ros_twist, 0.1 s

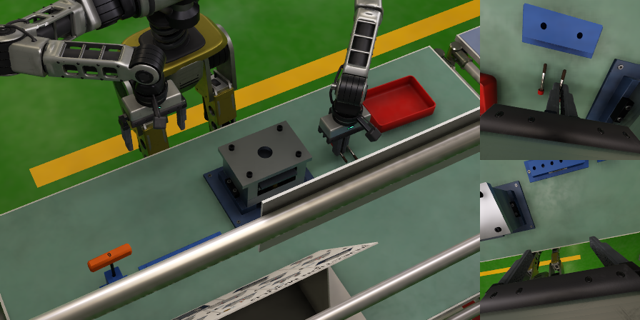R 378 -270 1143, 0 0 -100, -9 -100 0, 110. L 523 139 961, 0 -1 -100, -11 -99 1, 5. Base. Camera 1295 -699 2374, -49 35 -80, 56 83 2

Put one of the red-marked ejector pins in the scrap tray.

right_twist: {linear: {x: 0.000, y: 0.000, z: 0.000}, angular: {x: 0.00, y: 0.00, z: 0.00}}
right_gripper: {position: 0.110}
left_twist: {linear: {x: -0.011, y: 0.065, z: 0.146}, angular: {x: 0.00, y: 0.00, z: 0.00}}
left_gripper: {position: 0.000}
cmd_vel: {linear: {x: 0.000, y: 0.000}, angular: {z: 0.00}}
